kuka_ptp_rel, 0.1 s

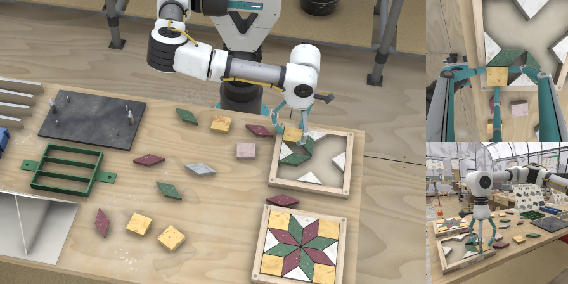R joints 116 0 -97 91 -73 83 -55, 406 185 40, 0 0 -100, 82 -58 0, 61, tips 0 -36 199, 32 19 200, -31 18 199. Torso joints 232. Base. Camera 1548 94 1446, -61 -8 -79, -12 99 -1

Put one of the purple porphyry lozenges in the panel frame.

PTP_REL {A1 0.33, A2 0.26, A3 0.64, A4 -0.03, A5 0.39, A6 0.63, A7 -1.63}
GRIP(58.2)
SET_thumb({thumb_x 0.0, thumb_y 1.9, thumb_z 0.1})
SET_index({index_x -1.8, index_y -1.2, index_z 0.1})
SET_middle({middle_x 2.3, middle_y -1.0, middle_z 0.0})
